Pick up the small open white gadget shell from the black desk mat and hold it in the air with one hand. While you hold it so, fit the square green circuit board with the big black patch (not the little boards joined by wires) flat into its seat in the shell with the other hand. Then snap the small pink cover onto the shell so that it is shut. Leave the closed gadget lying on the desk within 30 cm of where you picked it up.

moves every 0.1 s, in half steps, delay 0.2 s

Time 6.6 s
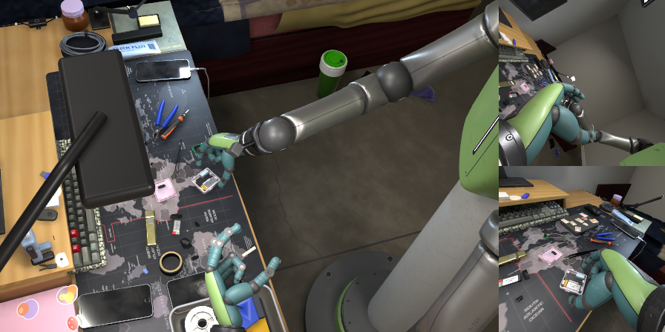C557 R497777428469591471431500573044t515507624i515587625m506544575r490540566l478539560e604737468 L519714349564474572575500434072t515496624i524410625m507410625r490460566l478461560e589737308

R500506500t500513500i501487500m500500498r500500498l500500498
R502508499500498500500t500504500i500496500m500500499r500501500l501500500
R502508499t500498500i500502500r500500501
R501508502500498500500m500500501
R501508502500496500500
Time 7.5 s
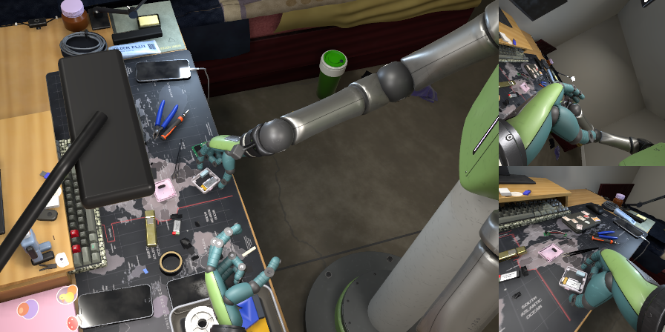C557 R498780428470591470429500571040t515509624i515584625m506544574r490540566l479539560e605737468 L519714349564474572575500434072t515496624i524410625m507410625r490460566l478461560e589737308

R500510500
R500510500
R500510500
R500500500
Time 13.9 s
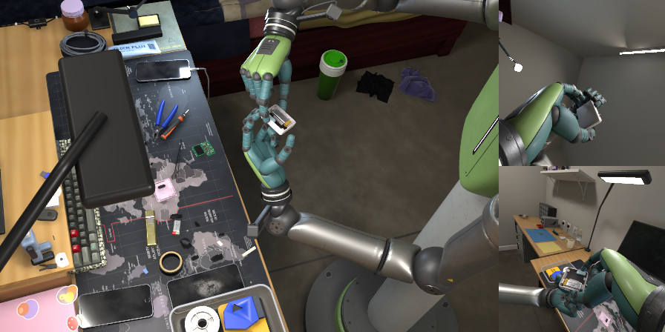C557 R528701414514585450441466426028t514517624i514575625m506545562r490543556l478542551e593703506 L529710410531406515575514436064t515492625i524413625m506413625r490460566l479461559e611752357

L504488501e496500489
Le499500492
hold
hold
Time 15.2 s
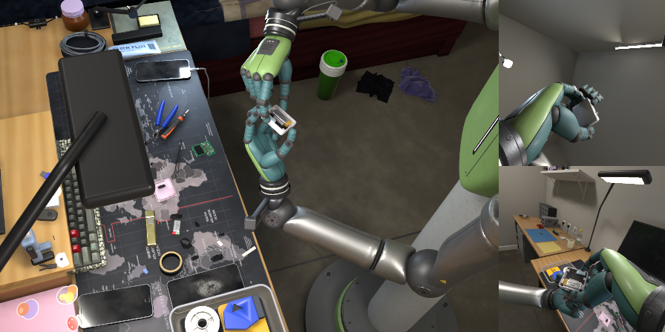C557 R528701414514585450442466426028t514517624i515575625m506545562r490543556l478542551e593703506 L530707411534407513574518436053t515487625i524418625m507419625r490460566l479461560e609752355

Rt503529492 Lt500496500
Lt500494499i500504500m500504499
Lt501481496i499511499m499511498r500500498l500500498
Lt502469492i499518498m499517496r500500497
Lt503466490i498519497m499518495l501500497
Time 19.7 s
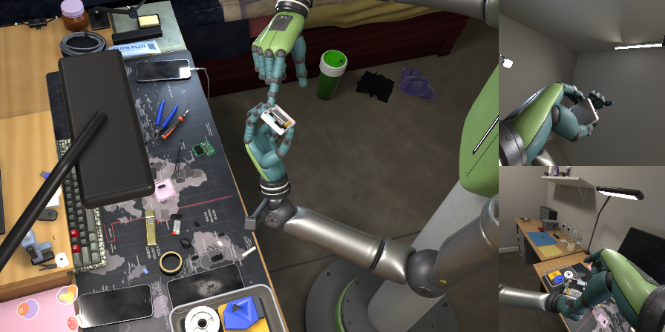C557 R532688416514585450441466426071t515488623i515603624m506543574r490540566l478539559e592697509 L530707410534407513574518436048t515482624i524419625m507419625r490458556l478458551e609752355

R468520566515510501500t500512499i500493499
R460530578520512501500t500511493i500492491
R455542576522514501500t501512485i501489483
R454560561520514501500t501510484i501489483
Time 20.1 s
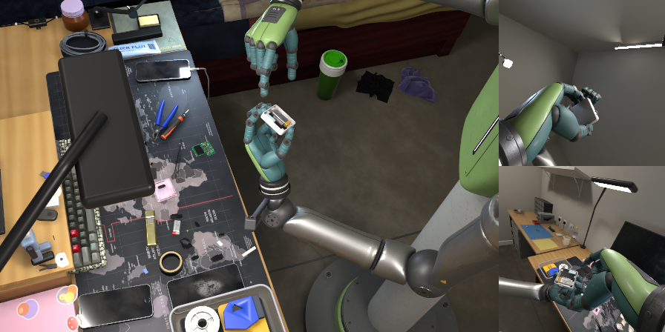C557 R528691425511589456438472427051t515501624i515591625m506543574r490540566l478539559e594694513 L530707410534407513574518436048t515482624i524419625m507419625r490458556l478458551e609752355

R456578543518514502500t501509489i501491490
R459592527518512502500t501511495i501490497
R460602519518510502500t501510498i501489500
R459606515516510503500t501509499i501495500
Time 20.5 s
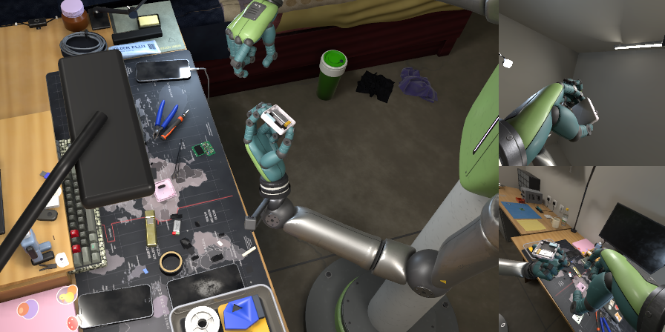C557 R517704439506594468430481431030t516515608i516577608m506543574r490540566l478539559e596694515 L530707411534407513574518436048t515482624i524419625m507419625r490458556l478458551e609752355

R458610513515512501500t500503500i500499500e495522480
R460604512515512501500t500499499i501497498m500500499r500500499l501500499
R460604514516510503500t499495500i500498500m500500501r500500501l501500500
R460608514516510503500t500501500i500498500r500500501
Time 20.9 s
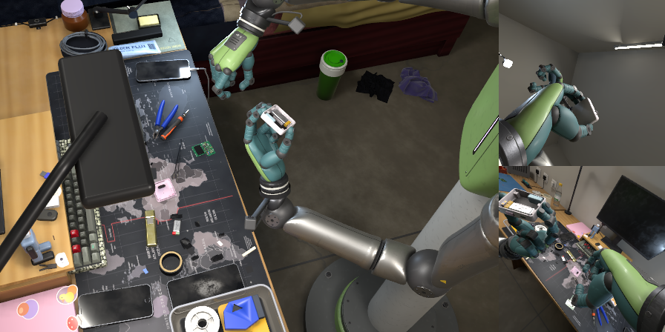C557 R507729444504598480425490435015t517526607i517569608m506543574r490540566l478539559e595701510 L530707411534407513574518436048t515482624i524419625m507419625r490458556l478458551e609752355

R460604514516512503500t500501500m500500501r500500501
R462604512516510503500t501508498i501493498m500500498r500500498l500500499
R462604512515510501500t500501500i500499500m500500499r500500499l499500500
R470596511513508502500t500503499i500497499l500501500
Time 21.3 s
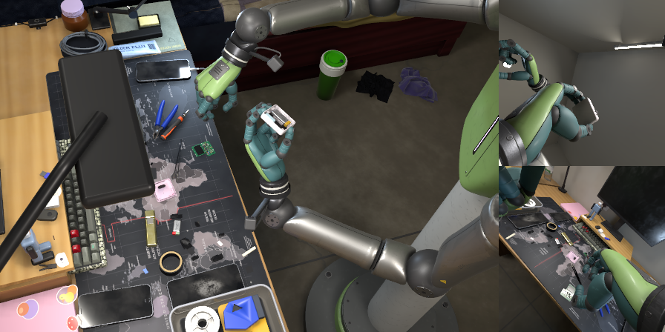C557 R498752447501600492420496441015t517525606i517566608m506543575r490540567l479539559e592707502 L530707411534407513574518436048t515482624i524419625m507419625r490458556l478458551e609752355

R477588508510506503500t500499501i499503501m500500501r500500501l500500501
R487576505e492518467
R494560500503502501500e495512474
R498542501
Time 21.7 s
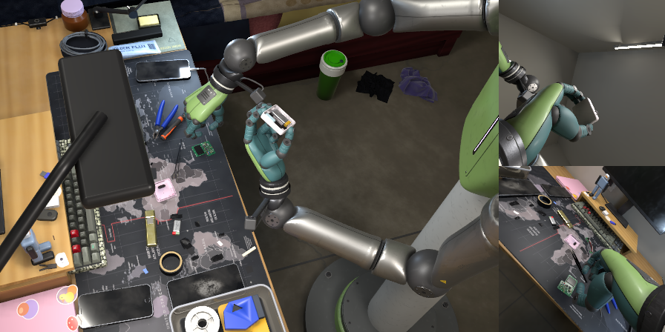C557 R492773450501600500417500445011t517528606i518564607m506543574r490540566l479539559e589712492 L530707411534407513574518436048t515482624i524419625m507419625r490458556l478458551e609752355

R502528499
R500512500
hold
hold
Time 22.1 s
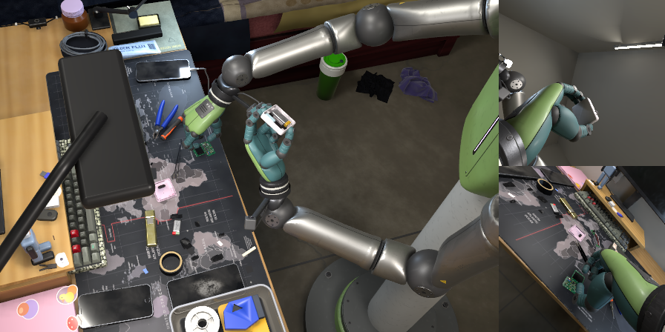C557 R492781450500600500416500445012t517528606i517566608m506543574r490540566l479539560e589714490 L530707411534407513574518436048t515482624i524419625m507419625r490458556l478458551e609752355

hold
R498500501500502500500
R497504499500504500500
R495506498500506500500
R495506498500508500500
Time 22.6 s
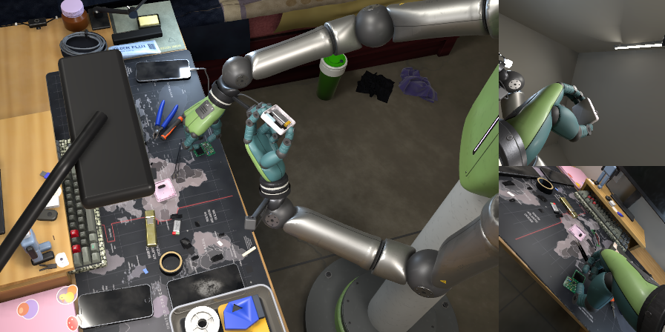C557 R491781450500600500416500446012t517528606i517566608m506543574r490540566l479539560e589714489 L530707410534407513574518436048t515482624i524419625m507419625r490458556l478458551e609752355

R496506499500508500500
R496506499500506500500
R494506500500506500500
R493506498500506500500
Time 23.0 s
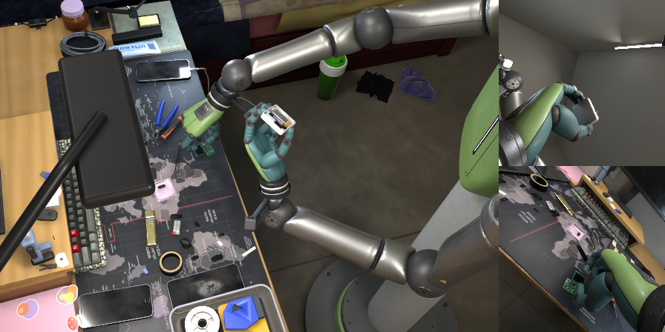C557 R490782449500600500413500450012t517528606i517566608m506543574r490540566l479539560e588714488 L530707410534407513574518436048t515482624i524419625m507419625r490458556l478458551e609752355

R497508497500506500500
R499508498
R501510502
R500510500
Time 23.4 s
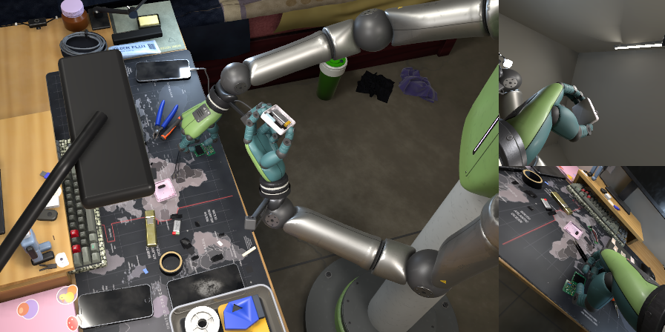C557 R489784449500600500411500454012t517528606i517566608m506543574r490540566l479539560e588714486 L530707410534407513574518436048t515482624i524419625m507419625r490458556l478458551e609752355

R500508500
R500508500
R500510500
R500510500
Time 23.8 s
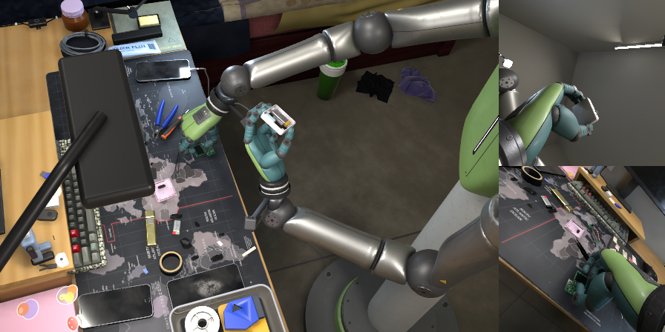C557 R489786449500600500411500454012t517528606i517566608m506543574r490540566l479539560e588715485 L530707410534407513574518436048t515482624i524419625m507419625r490458556l478458551e609752355

R500500500
Rt500500501
hold
hold
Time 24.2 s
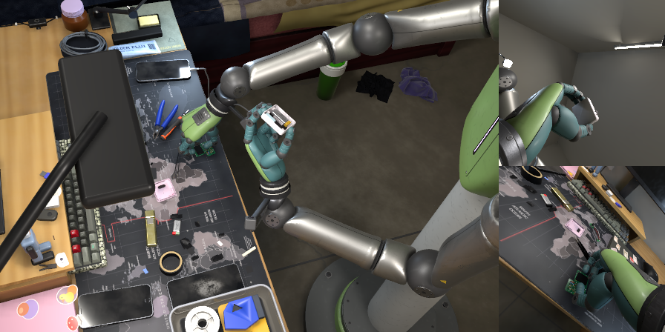C557 R489787449500600500411500454012t517528606i517566608m506543574r490540566l479539560e588715485 L530707410534407513574518436048t515482624i524419625m507419625r490458556l478458551e609752355

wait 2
R500500500
R500498500t500503500i500497500
Rt501505500i501495500
hold
R500500500t500503500i500495500
Ri500495500
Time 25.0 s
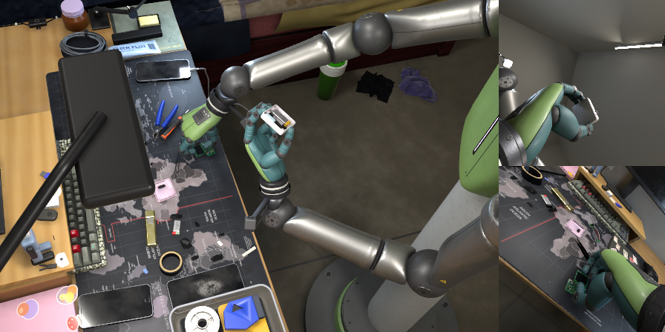C557 R489786449500600500411500454007t518531607i518563608m506543574r490540566l479539560e588715485 L530707410534407513574518436048t515482624i524419625m507419625r490458556l478458551e609752355

Rt500498500i500499500
Rt501501498i501497498m500500499r500500499l500500499
Rt501505497i501495497m500500497r500500497l501500497
Rt501509496i502492496 Lm499518496r500499500
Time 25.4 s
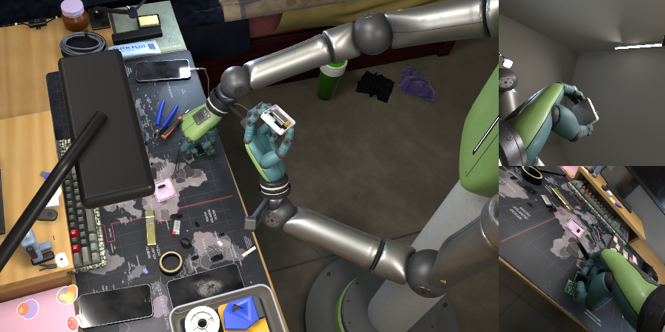C557 R489786449500600500411500454005t517531607i518560609m506543574r490540566l479539560e588715485 L530707410534407513574518436048t515482624i524419625m507419625r490458556l478458551e609752355

Rm500500497r500500497
Rt500508496i501491496m500500497r500500497l501500497
Rm500500497r500500497
Rm500500497r500500497
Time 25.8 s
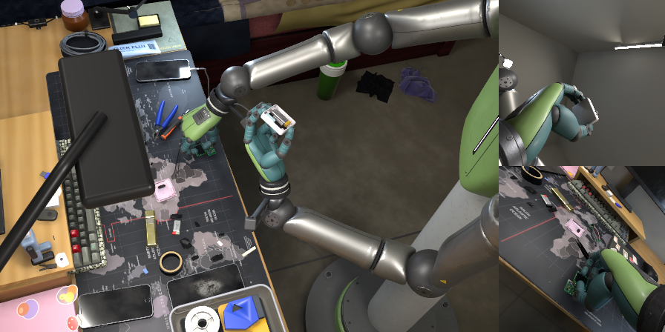C557 R489786449500600500411500454005t518532607i519560608m506543571r490540563l479539557e588715485 L530707410534407513574518436048t515482624i524419625m506419625r490457556l478458551e609752355

Rm500500497r500500497l500500498
R500494500
R500486500m500500497r500501497l500501498
R503470501501502502500
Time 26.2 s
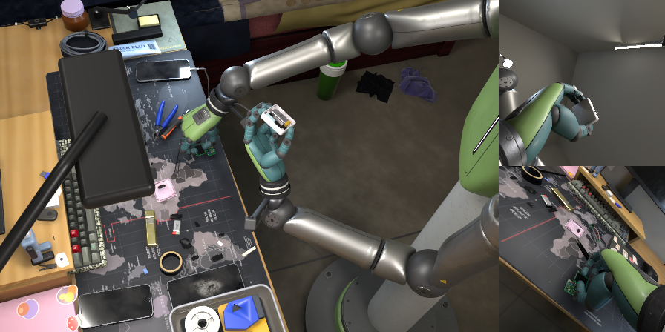C557 R489786449500600500411500454005t518532607i518560608m506543567r491540559l479539554e588715485 L530707410534407513574518436048t515482624i524419625m506419625r490457556l478458551e609752355

R507452502499506503500
R515432501496512501500i502491495m500501498r499501499l500501499
R519416500494518502500
R525404499493524505500
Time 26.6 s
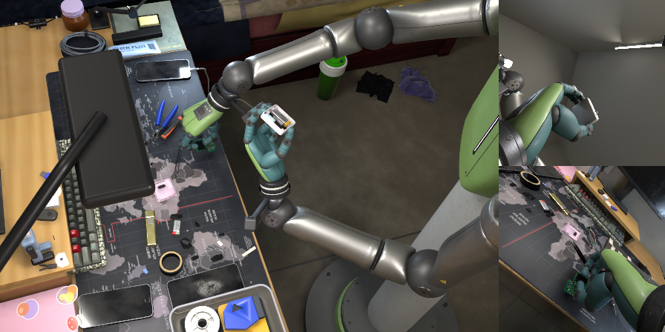C557 R490778449499600499410499457005t518532607i518560608m506543564r491541557l479540552e590713492 L530707411534407513574518436048t515482624i524419625m506419625r490457556l478458551e609752355

R530398500493528505500r500502499l500501499
R530398500493528505500
R529396498491528505500e515482537
R532396499491528505500e511480532
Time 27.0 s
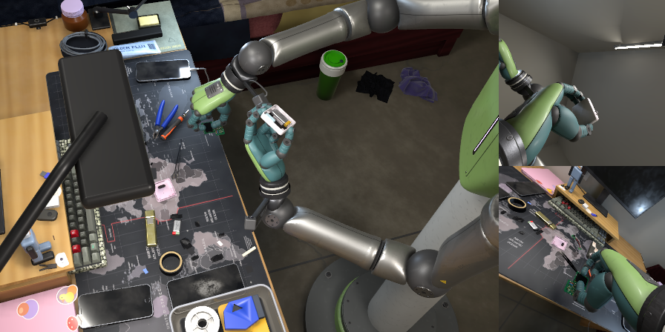C557 R495760449495600496404494472005t518532607i519560608m506544563r490542556l479541551e595712501 L530707411534407513574518436048t515482624i524419625m506419625r490457556l478458551e609752355

R532398499493528505500e506480523
R532396499493530505500
R530396500491528505500
R530396500491528505500
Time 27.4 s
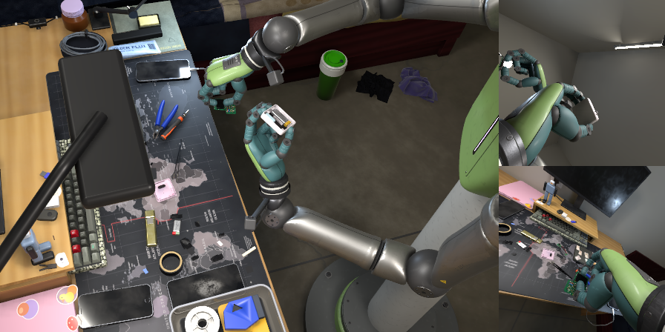C557 R503735449488599491401488496005t518532607i519560608m506544563r490543556l478542551e598707509 L530707410534407513574518436048t515482624i524419625m506419625r490457556l478458551e609752355

R531396497492528503500
R532400495492528503500e478468497
R535410490493528505500e475468494
R541428479493528505500
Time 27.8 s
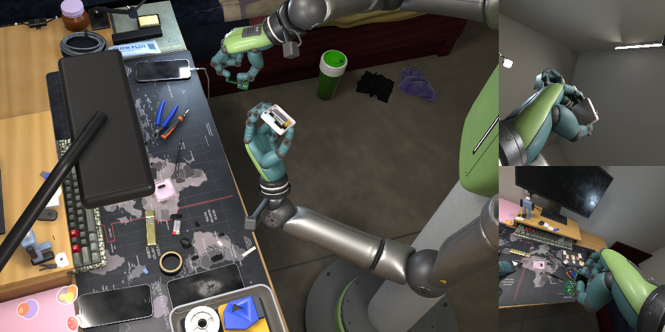C557 R509715449483598488402485516005t518532607i519560608m506544563r490543556l478542551e596704510 L530707411534407513574518436048t515482624i524419625m506419625r490457556l478458551e609752355

R547450466493526505500
R555476451495526504500
R560494441494524502500
R559502439494522502500
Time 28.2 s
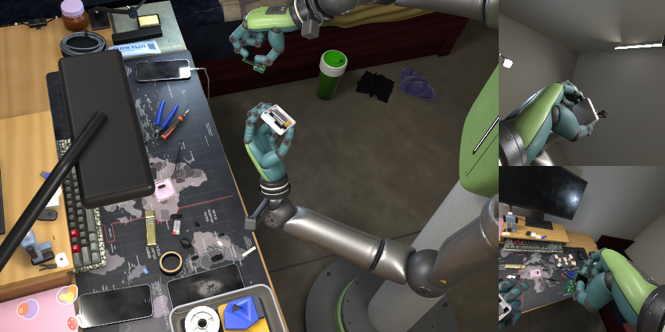C557 R517699445476596487409482537005t518532607i519560608m506544563r490543556l478542551e592699507 L530707410534407513574518436048t515482624i524419625m506419625r490457556l478458551e609752355

R556504442494520502500e469490460
R552504443495520504500e460414495
R551504446495520504500e452350509
R543504459496518501500e461354497
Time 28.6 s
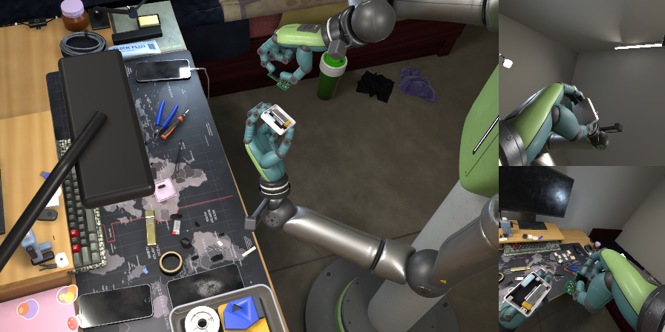C557 R530698433470595487417481553005t518532607i519560608m506544563r490543556l478542551e585700498 L530707411534407513574518436048t515482624i524419625m506419625r490457556l478458551e609752355

R532502472497514499500e474396486
R520502484e486442486
R508500493499502498500e495476493
Re499494498
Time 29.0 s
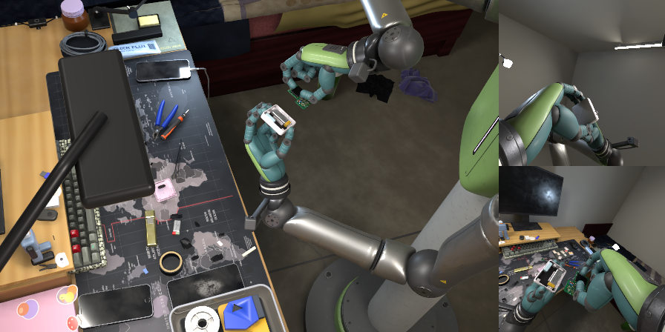C557 R539699424466593488425480564005t518532607i519560608m506544563r490543556l478542551e577673498 L530707410534407513574518436048t515482624i524419625m506419625r490457556l478458551e609752355

hold
hold
R494500496497500499500e500494500
R487500488494498500500e499484498
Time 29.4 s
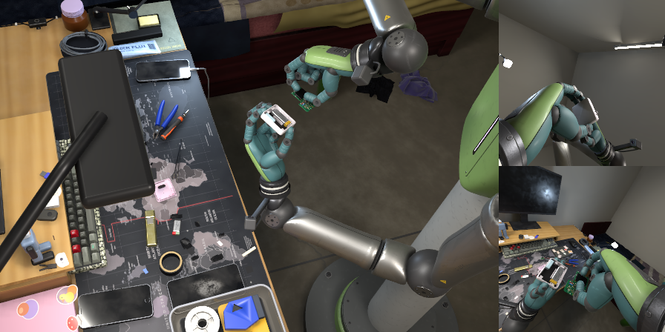C557 R540699423466593488426481564005t518532607i519560608m506544563r490543556l478542551e577670497 L530707410534407513574518436048t515482624i524419625m506419625r490457556l478458551e609752355

R477498478492496503500e496476495
R472496470491494503500e495470493
R469496466488494502500e495470491
R470500468488494502500e497486491
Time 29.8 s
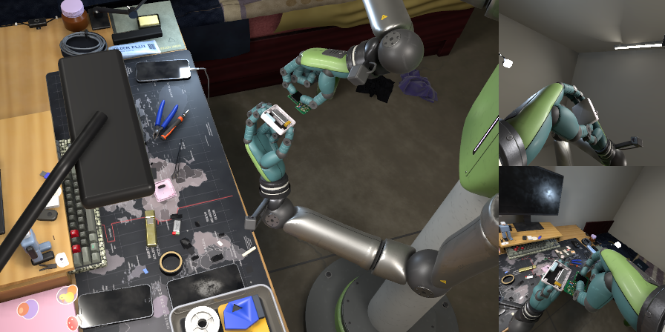C557 R537699420466593485425483564005t518532607i519560608m506544563r490543556l478542551e576667496 L530707411534407513574518436048t515482624i524419625m506419625r490457556l478458551e609752355

R475506477491496503500e497502492
R483512487494498502500
R489512493
R495508498
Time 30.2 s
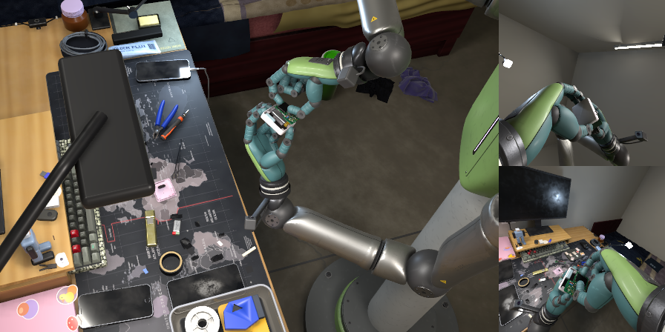C557 R531699413465590476423487562005t518532607i519560608m506544563r490543556l478542551e575664494 L530707410534407513574518436048t515482624i524419625m506419625r490457556l478458551e609752355

R499504498
hold
R500500500
hold
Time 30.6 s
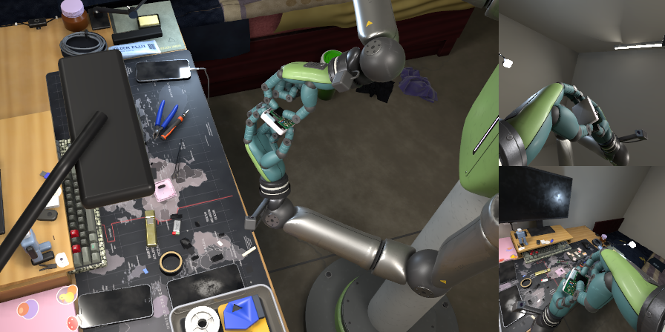C557 R530701412465590475423487562005t518532607i519560608m506544563r490543556l478542551e575665494 L530707411534407513574518436048t515482624i524419625m506419625r490457556l478458551e609752355

hold
R498504501
R497506499
R497506499
R497506499
R498508501
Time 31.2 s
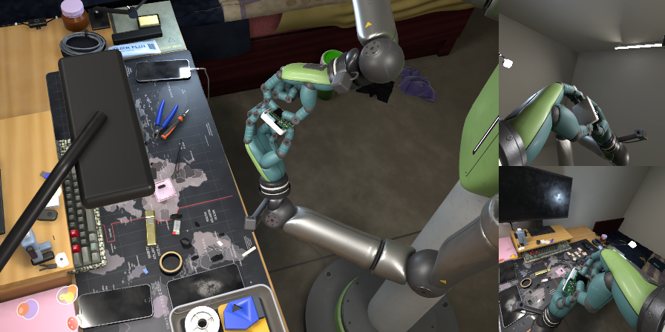C557 R529701412465590475423487562005t518532607i519560608m506544563r490543556l478542551e575666493 L530707411534407513574518436048t515482624i524419625m506419625r490457556l478458551e609752355

R498508501
R500500500 L500500500
hold
hold
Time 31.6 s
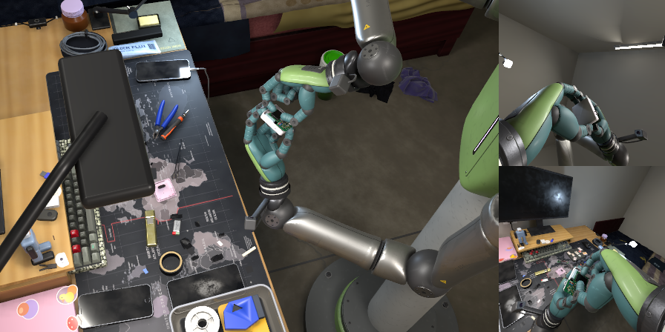C557 R529702412465590475423487562005t518532607i519560608m506544563r490543556l478542551e575666493 L530707411534407513574518436048t515482624i524419625m506419625r490457556l478458551e609752355

hold
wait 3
R501502504
R500502506
R501502508
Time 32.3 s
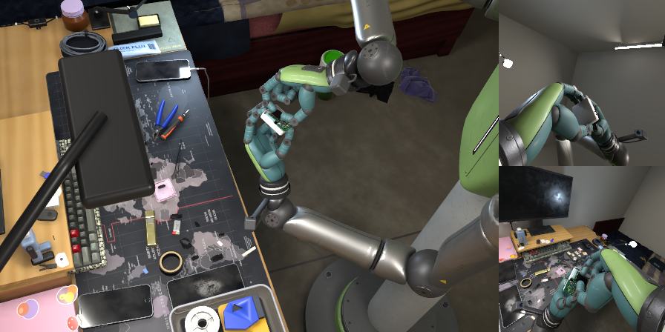C557 R529702412465590475423487562005t518532607i519560608m506544563r490543556l478542551e575666493 L530707410534407513574518436048t515482624i524419625m506419625r490457556l478458551e609752355

R501502508
R500502506
R499502504
hold
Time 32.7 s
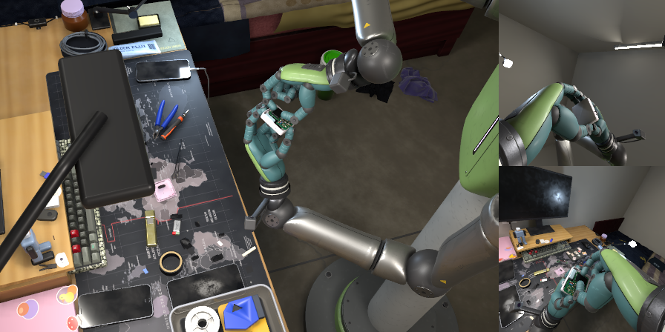C557 R529703414465590475423487562005t518532607i519560608m506544563r490543556l478542551e576667495 L530707411534407513574518436048t515482624i524419625m506419625r490457556l478458551e609752355

R501500502
hold
hold
hold
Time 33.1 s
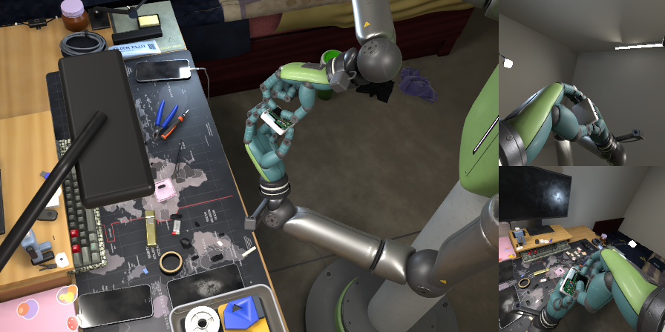C557 R529703414465590475423487562005t518532607i519560608m506544563r490543556l478542551e576667495 L530707411534407513574518436048t515482624i523419625m506419625r490457556l478458551e609752355

R500502500503500501500
R500504500507502502500
R499504498509504501500
R497504499511504500500
R497506499511504500500
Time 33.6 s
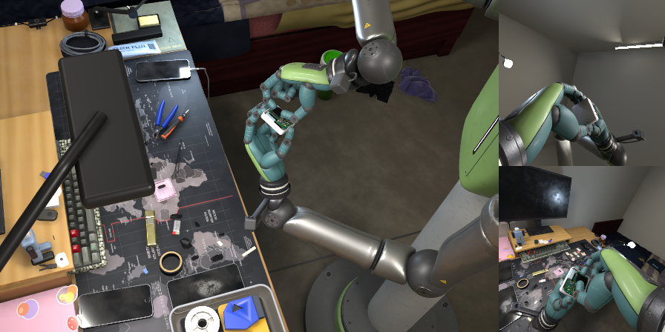C557 R529703414464591477423485562005t518532607i519560608m506544563r490543556l478542551e575666494 L530707411534407513574518436048t515482624i523419625m506419625r490457556l478458551e609752355

R499506498508504499500
R499508498
R497508499502500499500
hold
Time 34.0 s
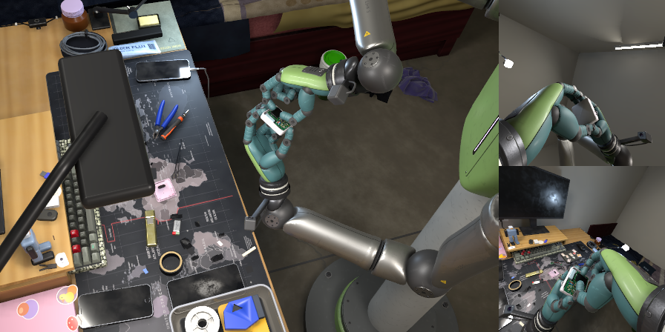C557 R529703414463592485425480563005t518532607i519560608m506544563r490543556l478542551e574665491 L530707411534407513574518436048t515482624i523419625m506419625r490457556l478458551e609752355

hold
hold
Rt500504499i501495498
R500504500t500500501i500499500
Rt500499500i500501500
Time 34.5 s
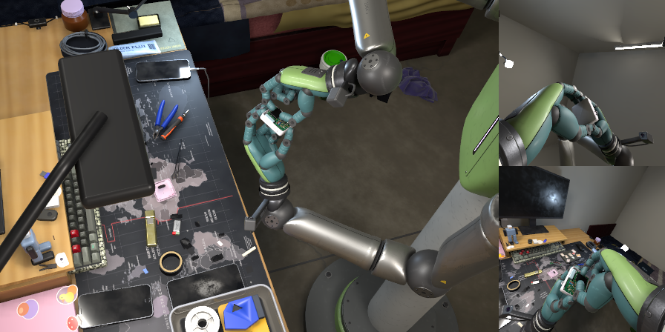C557 R529704414463592486425480563005t518532606i519560608m506544563r490543556l478542551e573665490 L530708410534407513575518436048t515482624i523419625m506419625r490457556l478458551e609752355

R500502500t500498500i500502500
R503494501t500497501i500503500e501484502
R507484502t500496501i499504501e503470503
R508480504500494500500t500498500i499504501e506466511
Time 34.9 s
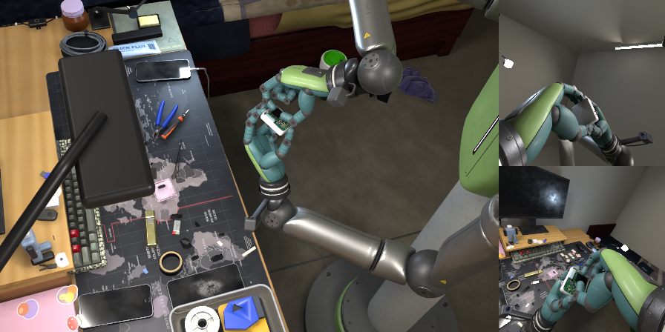C557 R529703414463592486425480563007t518531606i519560608m506544563r490543556l478542551e573665490 L530707410534407513574518436048t515482624i523419625m506419625r490457556l478458551e609752355

R508480504501488502500t499500499i499503500m500499505r500499502l500499501e510470517
R505484502501476502500m500498507r500498506l500498505e518478532
R501486504501464504500i500500499m500499509r500499505l500499504e525486546
R499490504501456504500m500500506r500499503l501499506e532504559
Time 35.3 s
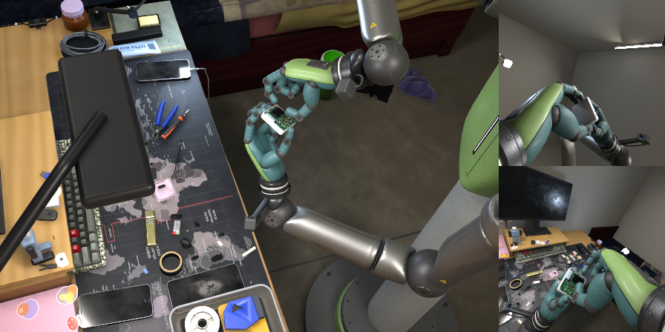C557 R530699415464592484421479558011t518529607i518565609m506544565r490542557l478541551e575658492 L530707410534407513574518436048t515482624i523419625m506419625r490457556l478458551e609752355

R501492502503452503500m500501504r500498503e537516563
R499494503503448503500m500501502r500498504l501499504e542514564
R499494503502448506500r500499503l500500502e546508562
R499492504502448506500m500500501r500500502e545504556
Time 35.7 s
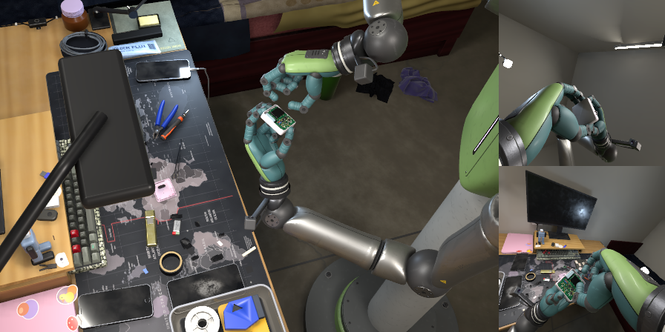C557 R531697415469592475407476528010t517529606i518565608m506543573r490540562l479539558e581658503 L530707410534407513574518436048t515482624i523419625m506419625r490457556l478458551e609752355

R499494503501448504500r500501501e543500550
R497492503501448504500r500501501
R497492503501450504500
R499494503501450504500
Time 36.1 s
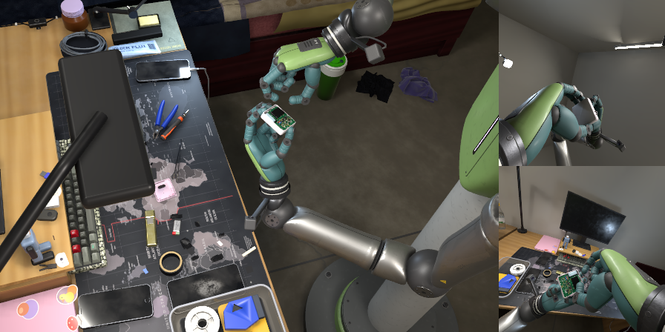C557 R531696415479592466405472485010t517529606i518565608m506543574r490540565l479540559e592659517 L530707411534407513574518436048t515482624i523419625m506419625r490457556l478458551e609752355

R499494503501448504500
R496492501501450504500
R494492502502450506500
R496492501502454506500
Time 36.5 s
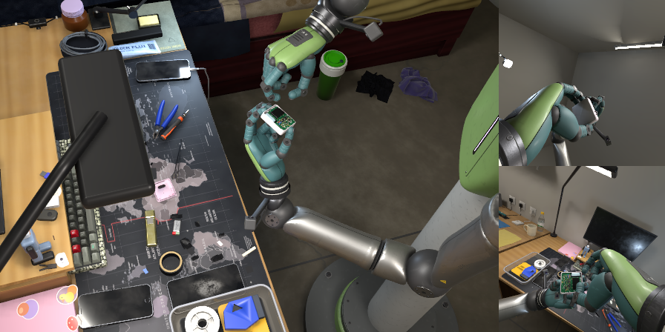C557 R531695415490592462418471451010t517529606i518565608m506543574r490540566l479540559e597655521 L530707411534407513574518436048t515482624i523419625m506419625r490457556l478458551e609752355

R498492501504456505500
R499496498503466503500
R499498498501476502500
R502498499500488500500e495512498
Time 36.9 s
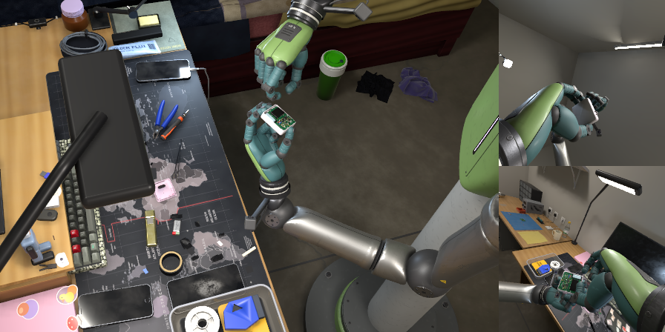C557 R530693416498593462436470429010t517529606i518565608m506543574r490540566l479540559e596657521 L530707411534407513574518436048t515482624i523419625m506419625r490457556l478458551e609752355

R500500500500496500500e499500498
Re500498500
hold
hold
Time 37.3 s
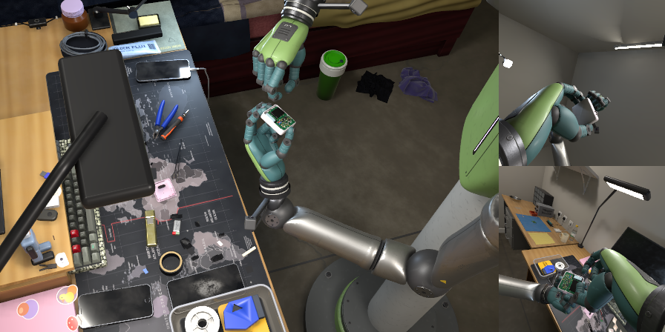C557 R531693415501593462442470424010t517529606i518565608m506543574r490540566l479540559e595660520 L530707410534407513574518436048t515482624i523419625m506419625r490457556l478458551e609752355

R502500499t501498503i499503505
Rt500488513i497515514
Rt501473518i497530517
Rt500468514i498534510
Rt498471504i500522502
